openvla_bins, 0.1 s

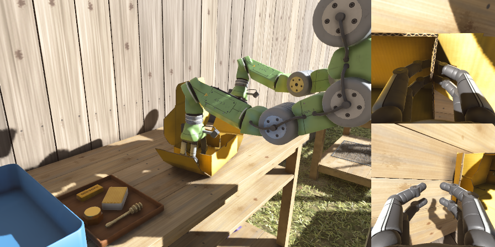R 221 -22 1292, -22 97 -5, -48 -16 -87, 26, tips 18 -21 147, 18 22 147, -18 21 147, -18 -21 146. L 28 136 991, 0 95 32, -53 27 -80, 0, tips 17 4 145, 18 -9 143, -18 -7 143, -18 7 143. Base. Camera 480, 0 -95 -32

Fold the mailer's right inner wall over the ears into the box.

128 128 128 128 128 128 53 128 128 128 128 128 128 128 128 128 128 128 128 128 128 128 128 128 128 0 128 128 128 128 128 128 128 128 128 128 128 128 128 128 128
